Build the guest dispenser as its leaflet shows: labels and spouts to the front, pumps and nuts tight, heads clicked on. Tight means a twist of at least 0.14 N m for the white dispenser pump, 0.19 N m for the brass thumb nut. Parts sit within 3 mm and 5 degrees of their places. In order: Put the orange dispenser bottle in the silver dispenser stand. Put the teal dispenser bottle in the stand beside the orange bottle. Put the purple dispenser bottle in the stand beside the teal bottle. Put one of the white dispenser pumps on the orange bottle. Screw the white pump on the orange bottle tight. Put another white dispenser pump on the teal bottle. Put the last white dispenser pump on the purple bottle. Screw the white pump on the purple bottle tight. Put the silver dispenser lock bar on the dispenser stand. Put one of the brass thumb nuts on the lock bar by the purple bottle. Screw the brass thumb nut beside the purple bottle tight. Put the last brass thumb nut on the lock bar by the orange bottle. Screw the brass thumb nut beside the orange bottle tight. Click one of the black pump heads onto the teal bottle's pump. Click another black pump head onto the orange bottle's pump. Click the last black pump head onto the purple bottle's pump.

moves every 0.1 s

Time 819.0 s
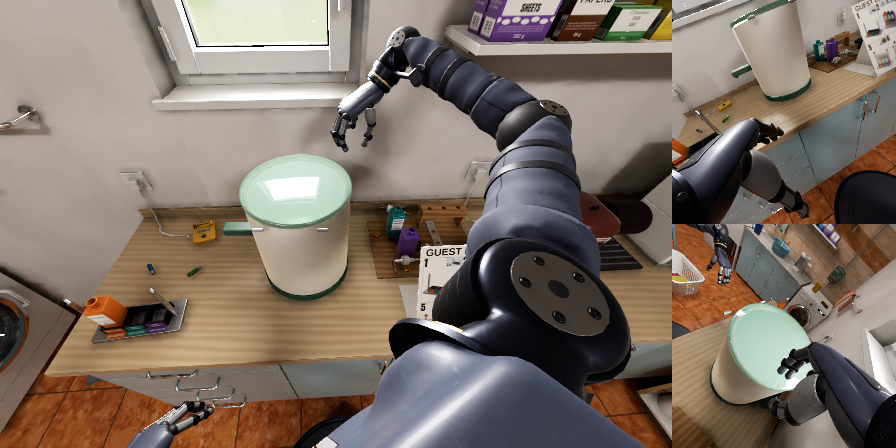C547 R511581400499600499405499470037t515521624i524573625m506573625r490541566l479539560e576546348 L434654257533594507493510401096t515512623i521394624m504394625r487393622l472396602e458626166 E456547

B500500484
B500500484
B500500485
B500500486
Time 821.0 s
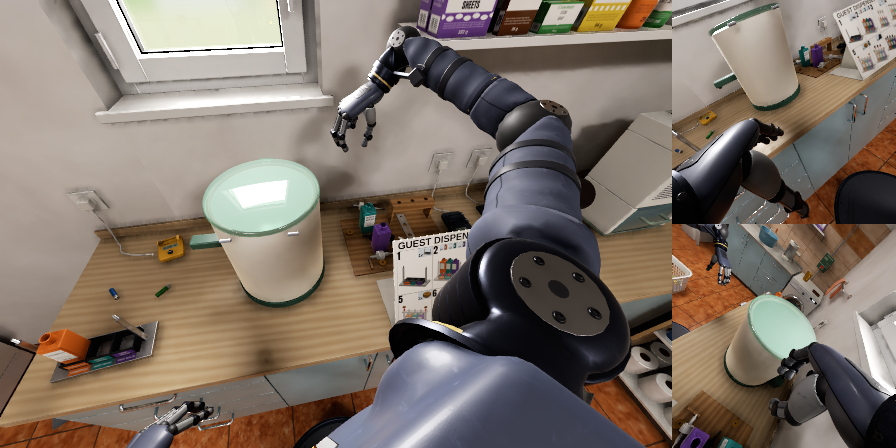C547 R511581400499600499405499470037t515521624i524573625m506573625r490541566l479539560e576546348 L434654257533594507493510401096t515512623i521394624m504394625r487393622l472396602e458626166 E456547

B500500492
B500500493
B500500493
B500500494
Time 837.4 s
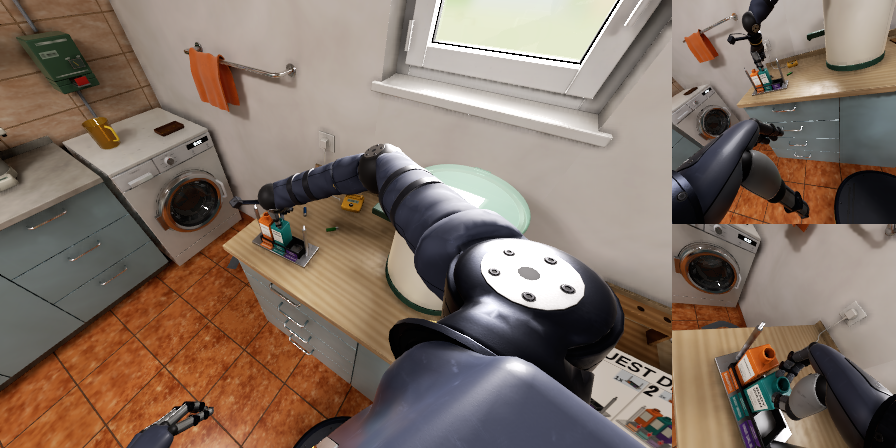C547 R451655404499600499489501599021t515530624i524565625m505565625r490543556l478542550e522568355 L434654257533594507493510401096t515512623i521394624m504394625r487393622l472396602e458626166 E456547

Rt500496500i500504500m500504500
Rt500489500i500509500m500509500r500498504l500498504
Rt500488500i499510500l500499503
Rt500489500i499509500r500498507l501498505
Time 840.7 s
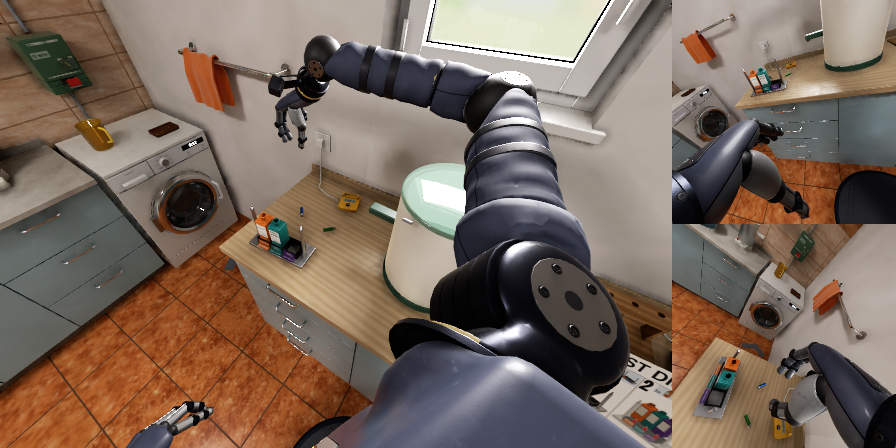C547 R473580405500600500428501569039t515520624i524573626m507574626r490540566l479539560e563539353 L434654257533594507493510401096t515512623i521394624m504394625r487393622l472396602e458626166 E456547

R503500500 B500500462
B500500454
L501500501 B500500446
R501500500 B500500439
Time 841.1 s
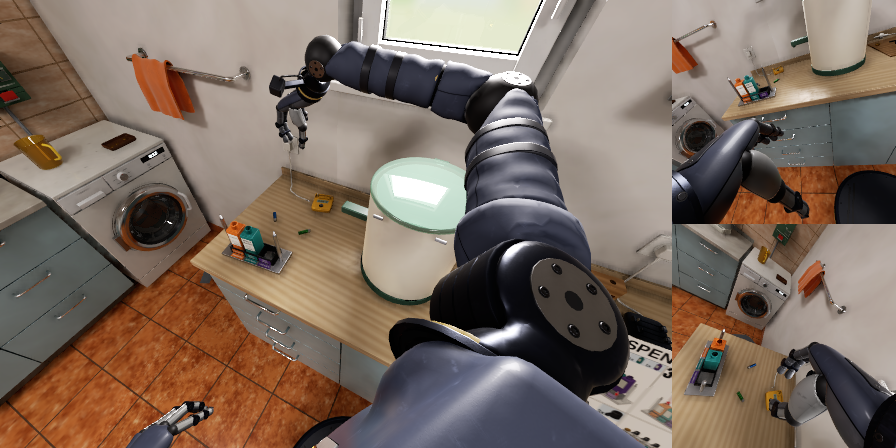C547 R473581405500600499428501569039t515520624i524573626m507574626r490540566l479539560e563539353 L434654257533594507493510401096t515512623i521394624m504394625r487393622l472396602e458626166 E456547

B500500434
R501500500 B500500429
B500500425
B500500422
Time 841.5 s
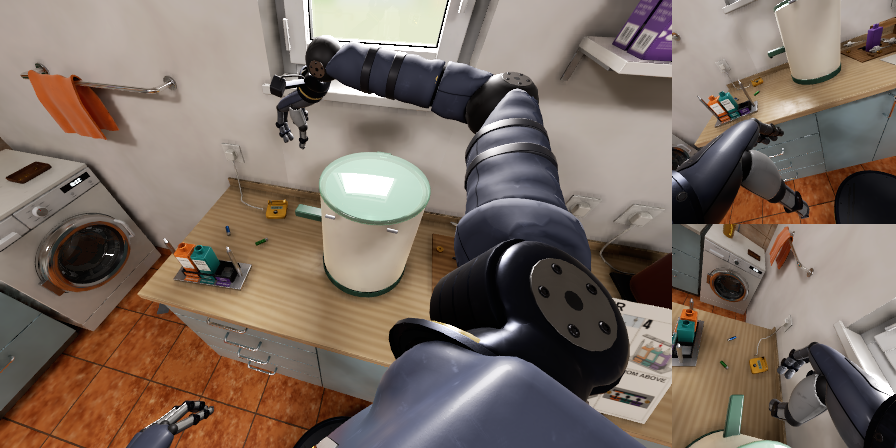C547 R473581405500600499428501569039t515520624i524573626m507574626r490540566l479539560e563539353 L434654257533594507493510401096t515512623i521394624m504394625r487393622l472396602e458626166 E456547

R501499500 B500500420
B500500419
B500500420
B500500422
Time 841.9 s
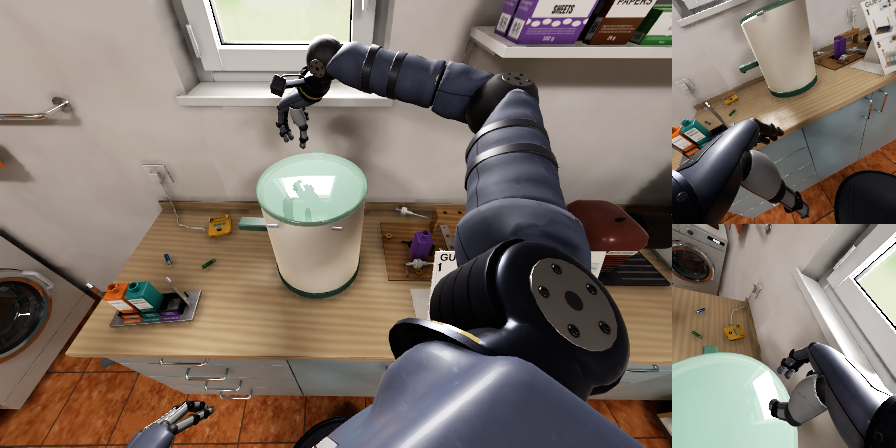C547 R473580405500600499428500569039t515520624i524573626m507574626r490540566l479539560e563539353 L434654257533594507493510401096t515512623i521394624m504394625r487393622l472396602e458626166 E456547

B500500425
B500500430
B500500435
R499500499 B500500441
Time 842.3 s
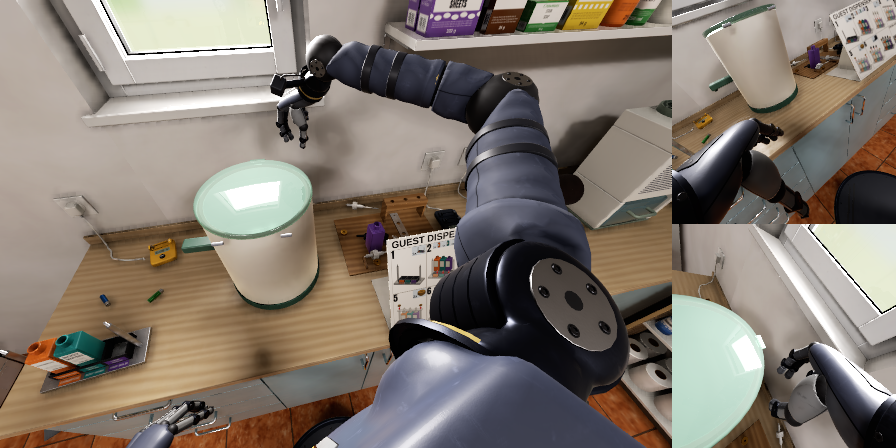C547 R473580405500600499428500569039t515520624i524573626m507574626r490540566l479539560e563539353 L434654257533594507493510401096t515512623i521394624m504394625r487393622l472396602e458626166 E456547

B500500448
B500500456
R498500499 B500500465
B500500474
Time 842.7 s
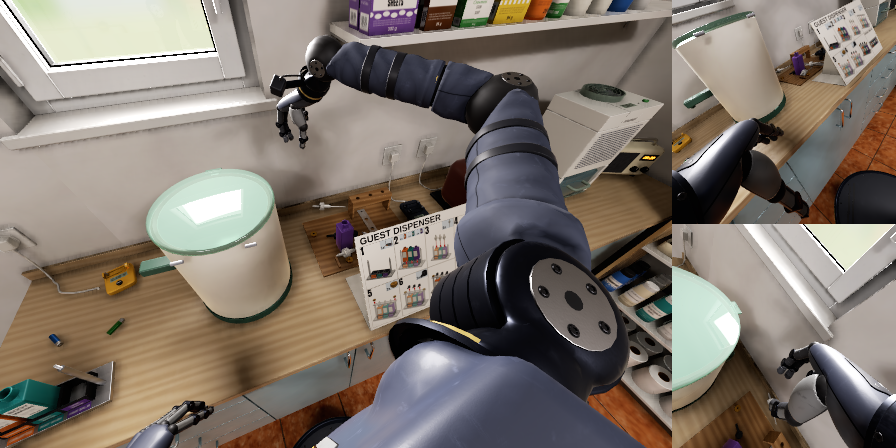C547 R473581405500600499428500569039t515520624i524573626m507574626r490540566l479539560e562539353 L434654257533594507493510401096t515512623i521394624m504394625r487393622l472396602e458626166 E456547

B500500484
R498500499 L499500499 B500500493
hold
hold
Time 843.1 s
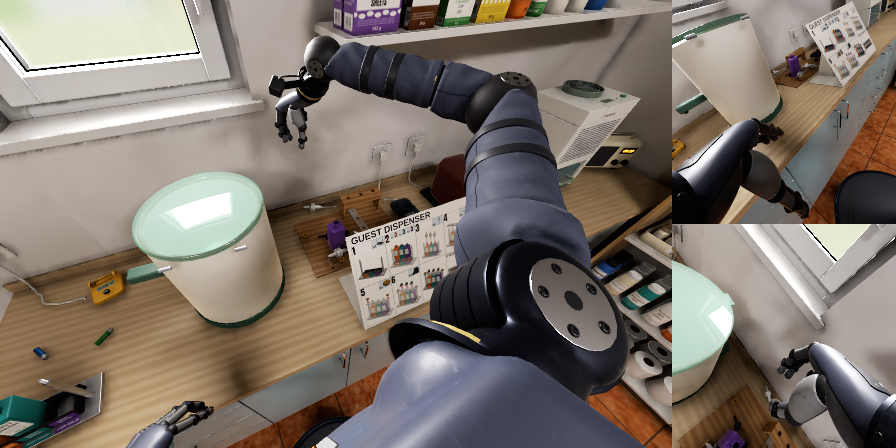C547 R473581404500600499428500569039t515520624i524573626m507574626r490540566l479539560e562539353 L434654257533594507493510401096t515512623i521394624m504394625r487393622l472396602e458626166 E456547

hold
hold
hold
R502504500500497500500t500502500i500498500m500498500
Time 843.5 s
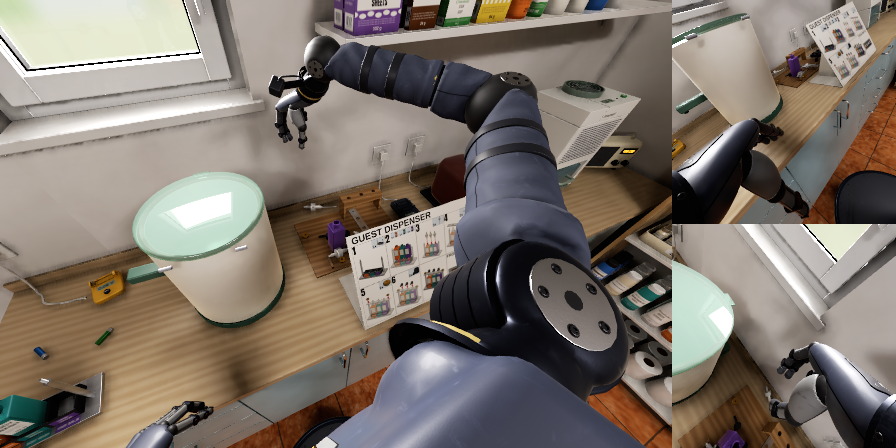C547 R473581405500600499428500569039t515520624i524573626m507574626r490540566l479539560e562539353 L434654257533594507493510401096t515512623i521394624m504394625r487393622l472396602e458626166 E456547

R505510500500494500500t501507499i500496499m500496499r500500499l500501499
R508518500500491500500t500502500i500498500m500498500r499500500l500501500
R511525500499487500500t500499500i500501500m500501500r500500501
R514532500499483500500r500500501l500500501
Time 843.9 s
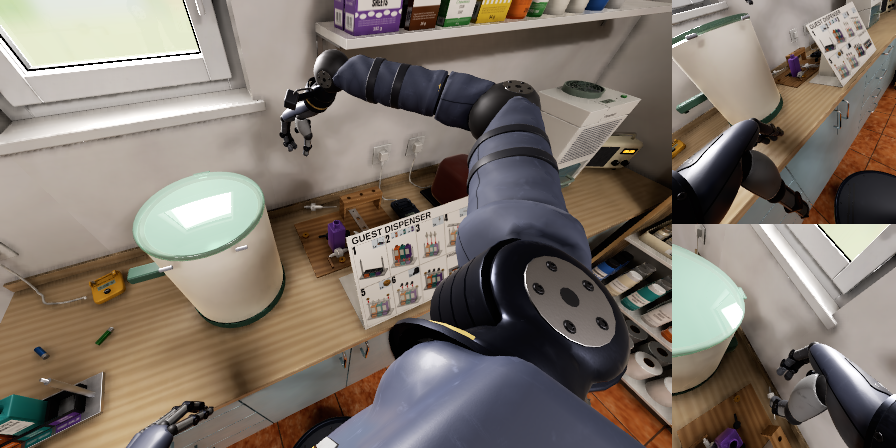C547 R476588405501600499419501558033t515523624i524571625m507571625r490540566l479539559e565542353 L434654257533594507493510401096t515512623i521394624m504394625r487393622l472396602e458626166 E456547

R516536500500480500500m500501500
R517539499500479500500
R517540498500479500500
R517540498500480500500
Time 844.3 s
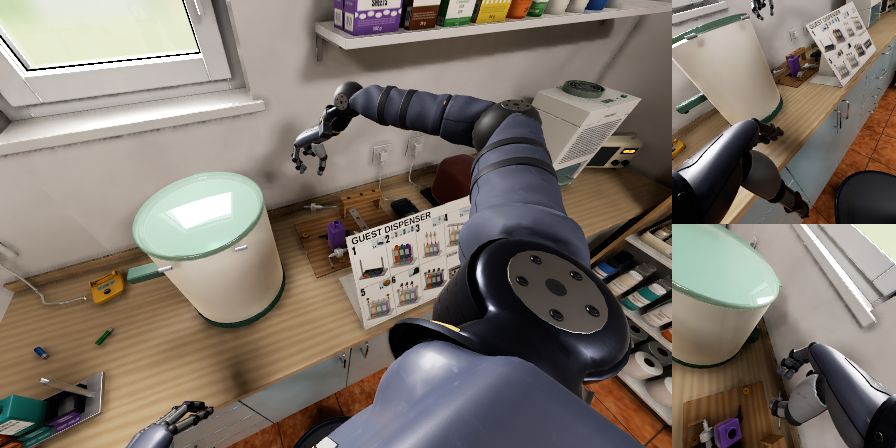C547 R483605404501600499405501531036t515521624i524572625m507573625r490540567l479539560e569549352 L434654257533594507493510401096t515512623i521394624m504394625r487393622l472396602e458626166 E456547

R517540499500480500500
R518541499500479500500e496512501
R518542498500479500500e493513502
R519543498501479500500e492517502
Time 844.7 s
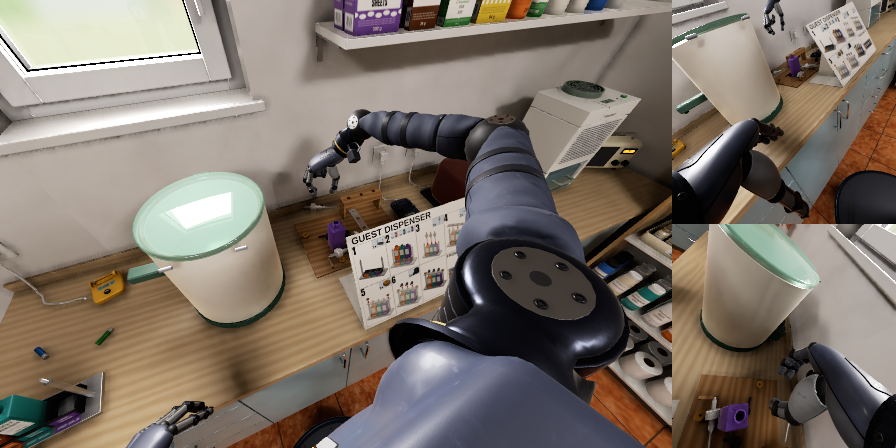C547 R491623403501600499400501500036t515521624i524572625m507573625r490540567l479539560e567555352 L434654257533594507493510401096t515512623i521394624m504394625r487393622l472396602e458626166 E456547

R519543498501479501500e489519502
R517540499500482501500e486519502
R515536499500485500500e485518502
R511529499500491500500e489514501
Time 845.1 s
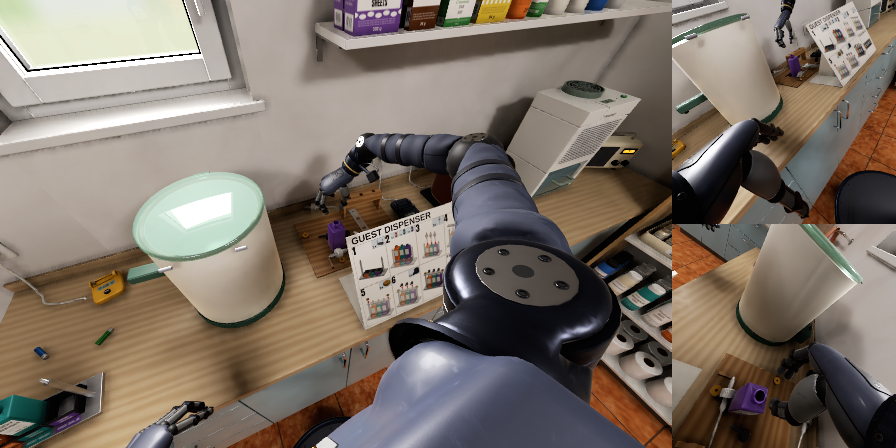C547 R498641403500600500404500473036t515521624i524572625m507573625r490540567l479539560e561563353 L434654257533594507493510401096t515512623i521394624m504394625r487393622l472396602e458626166 E456547

R506520499500496500500
R503510499
hold
R500500500501500500500
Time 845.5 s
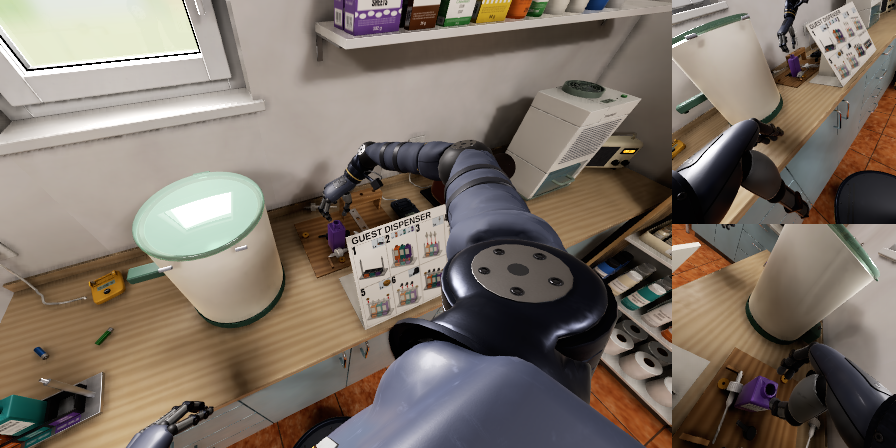C547 R500646403500600500405500470036t515521624i524572625m507573625r490540567l479539560e560566353 L434654257533594507493510401096t515512623i521394624m504394625r487393622l472396602e458626166 E456547

R500500500
hold
hold
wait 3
R501499500
